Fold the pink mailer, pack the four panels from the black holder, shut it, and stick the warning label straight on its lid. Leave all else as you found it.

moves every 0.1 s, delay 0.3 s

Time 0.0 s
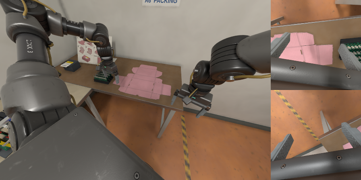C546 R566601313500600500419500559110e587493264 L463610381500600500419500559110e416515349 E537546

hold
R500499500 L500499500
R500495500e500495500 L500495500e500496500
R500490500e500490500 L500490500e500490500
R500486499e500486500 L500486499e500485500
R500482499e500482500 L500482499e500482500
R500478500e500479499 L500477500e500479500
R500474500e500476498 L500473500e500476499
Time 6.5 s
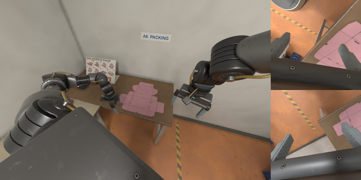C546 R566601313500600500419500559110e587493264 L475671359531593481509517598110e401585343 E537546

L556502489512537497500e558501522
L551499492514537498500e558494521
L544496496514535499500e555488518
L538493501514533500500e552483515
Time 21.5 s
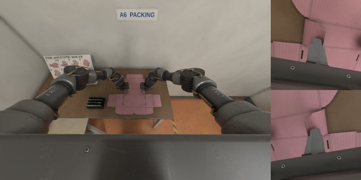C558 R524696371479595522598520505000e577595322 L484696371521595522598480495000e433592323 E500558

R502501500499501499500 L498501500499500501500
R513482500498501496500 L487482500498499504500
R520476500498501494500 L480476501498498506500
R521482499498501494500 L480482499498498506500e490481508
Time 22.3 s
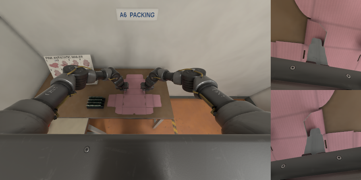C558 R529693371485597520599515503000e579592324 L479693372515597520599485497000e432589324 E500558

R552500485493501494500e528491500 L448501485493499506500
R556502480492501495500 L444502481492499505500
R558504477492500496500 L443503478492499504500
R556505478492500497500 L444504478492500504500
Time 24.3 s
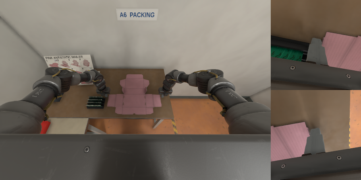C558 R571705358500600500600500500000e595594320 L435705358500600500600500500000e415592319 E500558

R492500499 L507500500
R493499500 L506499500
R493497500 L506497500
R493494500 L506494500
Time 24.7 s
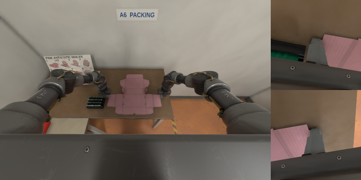C558 R570706359501600500600499500000e593595320 L437706358499600500600501500000e417593320 E500558

R493490500 L507490500
R493487500 L508487500
R491484500 L509484500
R490483500 L511483500
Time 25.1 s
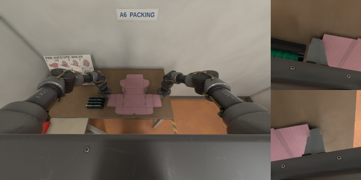C558 R570704358502600500600498500000e594594320 L437704358498600500600502500000e416591320 E500558

R486482500 L515482500
R483482501500500502500 L518482500
R479485501500500504500 L522484500500500496500
R476488501500500506500 L525488500500500494500
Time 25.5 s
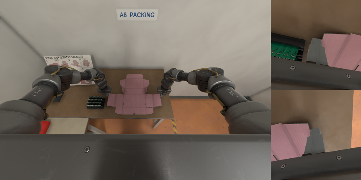C558 R567698358502600500600498500000e596589322 L439698358498600500600502500000e414587321 E500558

R474492501500500507500 L526493500500500493500
R475497501500500506500 L526497500500501493500e503498502
R476500500500500506500 L525501501500501493500
R477500501500500506500 L525504501500500493500
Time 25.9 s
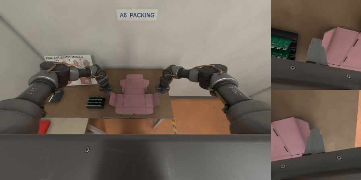C558 R561692359497600500600503500000e596587323 L446691359502600500600498501000e413584323 E500558

R478502501500500507500 L524506500500500494500
R478504501500500507500 L522505500500500494500
R480508500500500506500 L521508500500500494500
R480511500500500506500 L520511500500500494500
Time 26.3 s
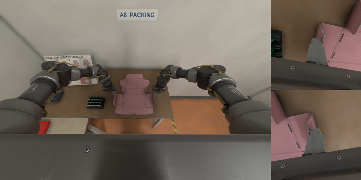C558 R551691358489599500599511500000e595587323 L456691358511599500599489500000e414584323 E500558

R482515500500500506500 L517514500500500494500
R484517501500500505500 L516517500500500494500
R487520500500500503500 L514520500500500496500
R491519500 L510519500
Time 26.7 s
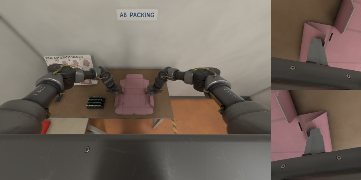C558 R542696358479598500598521500000e591592322 L465696358520598500598480500000e419589322 E500558

R502501499500500499500 L498501500500500501500
R513481500500500497500 L486480500500500504500
R521474500501500495500 L478474500500500506500
R522480499500500494500 L478480499500500506500
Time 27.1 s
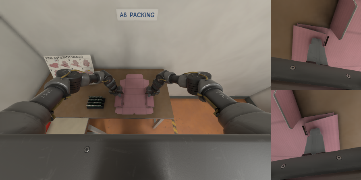C558 R538702358477597499597523500000e585597320 L469702358524597500597476500000e424594320 E500558

R521487498500500494500 L480487498500500506500
R519493496500500494500 L481492496500500506500
R521497491500500493500 L479498491500500506500
R524500486499500493500 L476500486500500507500
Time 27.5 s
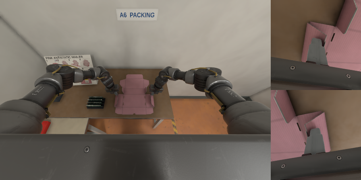C558 R546693358484599500599516500000e593591322 L460693358516599500599484500000e417587322 E500558

R525502482499500493500 L474502482500500508500
R523504481500500493500e512497498 L477503482500500507500
R516506483500500494500 L484506484500500505500
R508507486 L492508486500500503500
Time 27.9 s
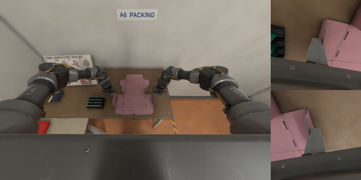C558 R555692354493600500600507500000e598588321 L451692354507600500600493500000e412584321 E500558

R501512483 L499513483e499506497
R497517479 L503516480
R495515483 L505514482
R493510490 L506510489
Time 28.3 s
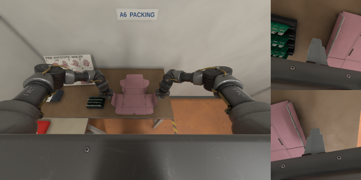C558 R561694347500600500600500500000e602588320 L446694347500600501600500500000e408585320 E500558

R487510496 L512510496
R483511499 L517512499
R488508500 L513508500
hold
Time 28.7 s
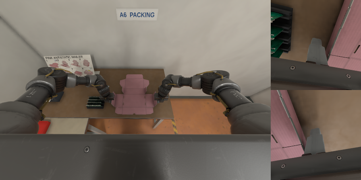C558 R559700341500600500600500500000e602592319 L448700341500600501600500500000e408588318 E500558

R500500499
hold
L500500499
hold
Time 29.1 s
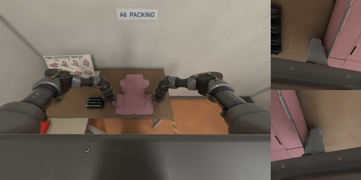C558 R555703341500600500600500500000e597595318 L452703341500600500600500500000e412591318 E500558

R500504501 L501504500
R499511501 L502511500
R497512500 L504512499
R494506500 L505507499
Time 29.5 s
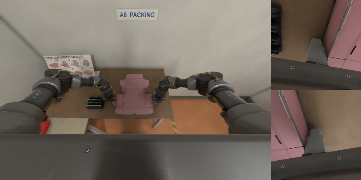C558 R555703341500600500600500500000e597595318 L452703341500600501600500500000e413592318 E500558

R493501500 L506501500
R493500500 L508500500
R494498500 L507498500
R495496500 L505496500
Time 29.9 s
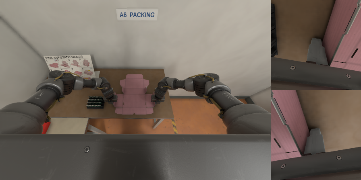C558 R553706341500600500600500500000e594597318 L454706341500600500600500500000e415594318 E500558

R496492500 L505491500
R495487500 L505487500500500499500
R494483500 L506484500
R493482501 L507482500
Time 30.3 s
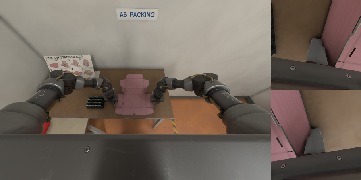C558 R552705341501600500600499500000e594596318 L455705341499600500600501500000e415593318 E500558

R492483501 L509483500
R490485500 L510485500
R499492500 L501492500
R517503499 L483503499
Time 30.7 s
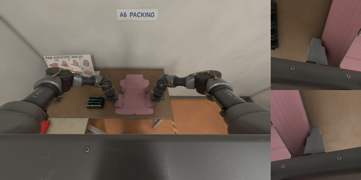C558 R551699341501600500600499500000e595594320 L456699341499600500600501500000e414590320 E500558

R526509497500500500500 L474509497
R519507495 L481506495
R508502492 L492502492
R504500487 L496501486
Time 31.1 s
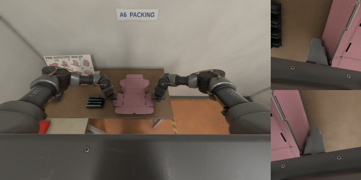C558 R555698340500600500600500500000e600592319 L451698340500600500600500500000e410589319 E500558

R502500478 L498500478
R500499468 L500499469e489500495
R498499468 L502499469
R495499478 L505499478
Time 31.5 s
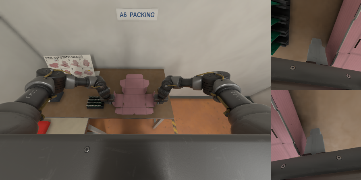C558 R558699335500600500600500501000e604593317 L449699334500600500600500500000e405589316 E500558

R489501489 L511500488
R481502494 L519502493
R480503495 L520503495
R488501497 L512502497
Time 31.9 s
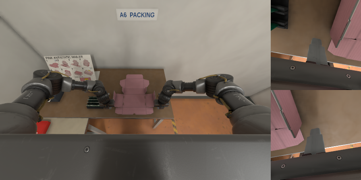C558 R556699326500600500600500500000e606595316 L451698325500600501600500501000e404590316 E500558

L503500499
hold
hold
hold
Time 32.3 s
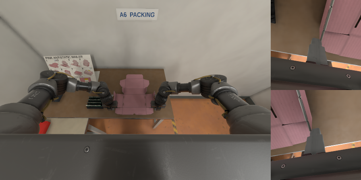C558 R551699324500600500600500500000e602597316 L457699324500600500600500500000e408592316 E500558

hold
L500500501
hold
L500500500
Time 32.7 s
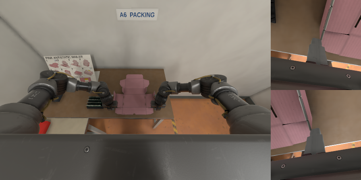C558 R551699324500600500600500501000e602597316 L457699324500600500600500500000e408592316 E500558

hold
hold
R501509500 L500509500
R501518499 L500517499
R499519498 L501519499
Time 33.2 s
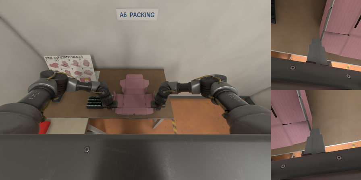C558 R551699324500600500600500501000e602597316 L456699324500600500600500500000e408592316 E500558

R497513500 L503513500
R495507500 L505507500
R493502500 L506502499
R493500500e493499503 L507500499
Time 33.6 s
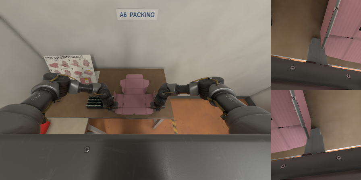C558 R550705324500600500600500501000e599600314 L457705324500600500600500500000e410596315 E500558

R494499500 L507499500
R494497500 L506497500
R494495500 L507494500
R494491500 L507491500
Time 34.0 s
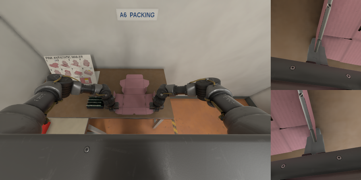C558 R549706324501600500600499501000e597601315 L458706324499600500600501500000e412597316 E500558

R494488500 L507488500
R492485500 L509485500
R491484500 L509484500
R488483500 L513483501
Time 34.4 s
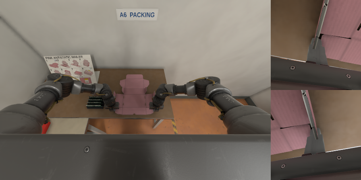C558 R548704324502600500600498501000e597599316 L459704324498600500600502501000e412595316 E500558

R484483500500500502500 L516484501500500498500
R481485500500500504500 L519485500500500496500
R479489500500500505500 L522489500500500495500
R478494500500500506500 L523494500500500494500
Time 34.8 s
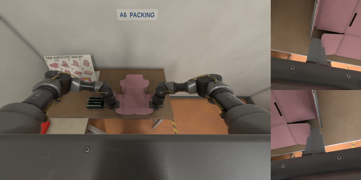C558 R546698324502600500600498501000e597596318 L461697324498600500600502500000e413592318 E500558

R480496501500500506500 L521496501500500494500
R481496501500500506500 L519496501500500494500
R480497499500500506500 L520497499500500494500e504500501
R480501499500500506500 L520501499500500494500
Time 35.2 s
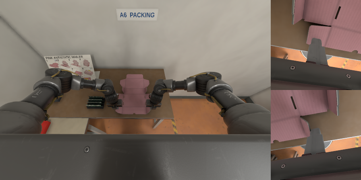C558 R538693324495600500600505501000e595595319 L469693324505600500600495501000e414591319 E500558

R481504500500500506500 L520504500500500494500
R482508500500500506500 L519508500500500494500
R483510500500500506500 L517509501500500494500
R484512500500500506500 L516512500500500494500
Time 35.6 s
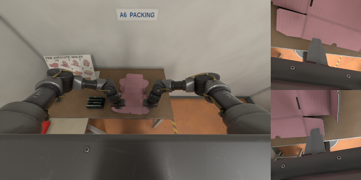C558 R530693324487599500599513501000e593597318 L477693324513599500599487501000e416593319 E500558

R485515500500500506500 L514515499500500494500
R487518500 L512518499
R492517499 L509517500
R501501500501500499500 L500502501
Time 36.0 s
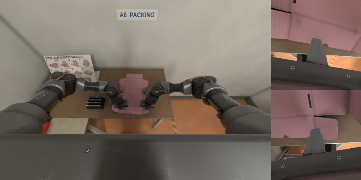C558 R523698324479598499598521501000e592602316 L485697324521598500598479501000e418598317 E500558

R511484500501500498500 L489484500500500502500
R516478500500500496500 L483478501501500504500
R517482499500500495500e507484509 L483482499500500506500
R519485499500500494500 L480485498500500506500
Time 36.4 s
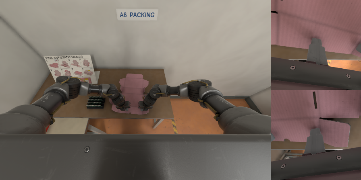C558 R521701324478597500597522501000e591603315 L486701324523597500597477501000e418598316 E500558

R523484499500500495500 L477483498500500505500
R528479495 L472480495500500503500e479481502
R530476492 L471477492
R520483494 L481483493
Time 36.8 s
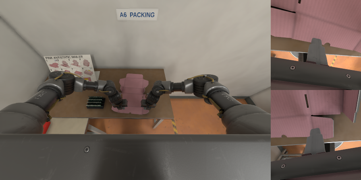C558 R528693324485599500599515501000e595596318 L478693324516599501599484501000e413592318 E500558

L493493497
R500500499499500499500
hold
hold
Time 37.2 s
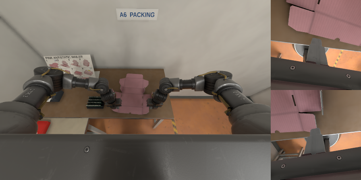C558 R538685322486599500599514501000e604592318 L469685321514599501599486501000e405587318 E500558

R505507500500503495500 L477506508500503504500
R510514500500505491500 L456511516500505508500
R509516500500506491500 L451513518500505509500
R505514501500504493500 L460512515500504507500
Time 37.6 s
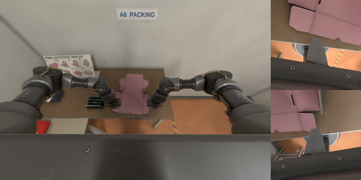C558 R538686321487599500599513500000e602592318 L469686321514599500599486500000e405586317 E500558

R503514500500503496500 L474511510500503505500
R503515500500502497500 L487510506501502503500
R502517500 L496512502501501502500
R499518501 L499515501
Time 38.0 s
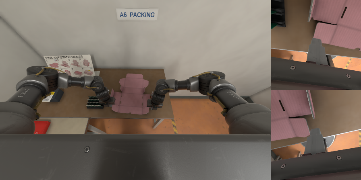C558 R542692322499600500600501493000e597595318 L451691328502600500600498493000e401585316 E500558

R498519501 L500523501
R496518501 L503528502
R493508501 L507516500
R489497501 L512500499
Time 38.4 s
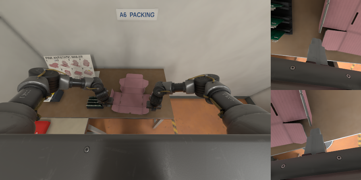C558 R541699322500600500600500492000e593599317 L448696330500600500600500492000e402589316 E500558

R487488502 L514488499
R486485501500500501500 L514485499
R483485501500500502500 L518485498500500498500e506491507
R481488501500500504500 L521488498499500496500
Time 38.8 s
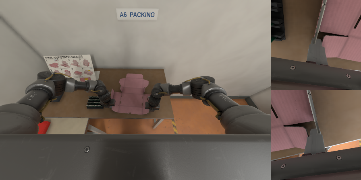C558 R538701322501600500600499492000e590600317 L451701329500600500600500492000e406592316 E500558

R480491501500500505500 L523491498499500494500
R481493502500500505500 L522493499499500494500
R479494502501500506500 L522494498500500494500
R477496502501500507500 L522496497500500493500
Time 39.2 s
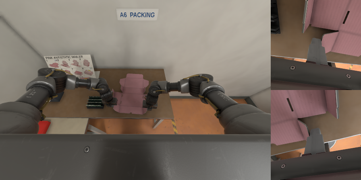C558 R532696323497600500600503492000e588598319 L458695329502600500600498492000e409589318 E500558

R478499501501500507500 L521500497499500493500
R479501502501500506500 L520502498499500494500
R481505502501500506500 L519505499500500494500
R483508502500500506500 L517508499500500494500
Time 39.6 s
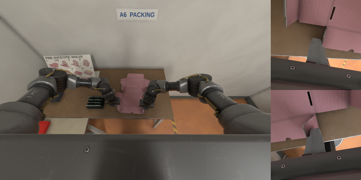C558 R523694324489599501599511492000e586599319 L467693328511599499599489492000e409590318 E500558

R485511501500500506500 L515511498499500494500
R486513501501500505500 L514513499499500495500
R488517500501500504500 L512518499500500497500
R491517500500500502500 L509517499
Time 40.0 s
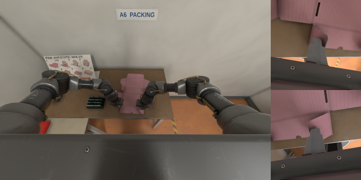C558 R515696324480598501598520492000e584602317 L474696328520598499598480492000e411594317 E500558

R501502500500500499500e497497502 L499502499500500501500
R511484499500500497500 L489484501500500503500
R516478499500500496500 L483479502501500504500
R518483498499500495500 L483482501501500505500
